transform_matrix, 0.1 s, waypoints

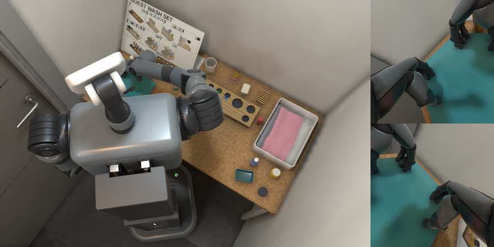R 567 50 18, -1 0 -100, 48 88 0, 55, tips 17 11 124, 27 82 125, 6 82 124, -16 82 121. L 448 151 19, 0 1 -100, -77 -63 0, 55, tips 17 -11 124, 27 -82 125, 6 -82 125, -16 -83 121. Base. Camera -257 -120 1408, 36 -5 -93, -13 -99 0
right matrix: -0.877 0.481 -0.005 0.567 0.481 0.877 0.003 0.050 0.006 0.000 -1.000 0.018; gripper: 0.055; thumb: 0.017 0.011 0.124; index: 0.027 0.082 0.125; middle: 0.006 0.082 0.124; ring: -0.016 0.082 0.121
left matrix: 0.634 -0.773 -0.002 0.448 -0.773 -0.634 0.005 0.151 -0.005 -0.002 -1.000 0.019; gripper: 0.055; thumb: 0.017 -0.011 0.124; index: 0.027 -0.082 0.125; middle: 0.006 -0.082 0.125; ring: -0.016 -0.083 0.121
base: 0.000 0.000 0.000

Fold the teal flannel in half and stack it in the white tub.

right matrix: -0.877 0.481 -0.008 0.567 0.481 0.877 0.001 0.050 0.008 -0.003 -1.000 0.016; gripper: 0.037; thumb: 0.017 0.022 0.124; index: 0.026 0.071 0.125; middle: 0.006 0.071 0.124; ring: -0.015 0.071 0.121
left matrix: 0.635 -0.772 -0.003 0.448 -0.772 -0.635 0.007 0.151 -0.007 -0.002 -1.000 0.016; gripper: 0.036; thumb: 0.017 -0.023 0.124; index: 0.026 -0.071 0.125; middle: 0.006 -0.071 0.125; ring: -0.015 -0.072 0.121
base: 0.000 0.000 -0.001
